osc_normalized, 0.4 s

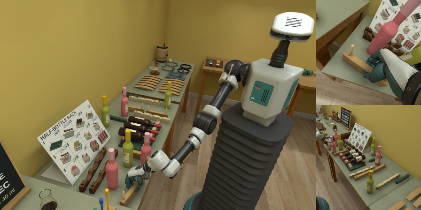R 633 -264 42, 15 8 -99, 43 -90 0, 19, tips 16 30 124, 21 65 125, 4 62 125, -13 60 122, -28 61 109. Base. Camera 1072 271 902, -63 -60 -48, -72 69 7

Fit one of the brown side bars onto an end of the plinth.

[0.004, 0.001, 0.022, 0.000, 0.000, 0.000, 0.92, -0.002, 0.007, -0.002, -0.004, -0.011, 0.000, 0.003, -0.012, -0.002, 0.000, 0.000, 0.000, -0.001, -0.015, 0.000, 0.000, 0.000, 0.000]
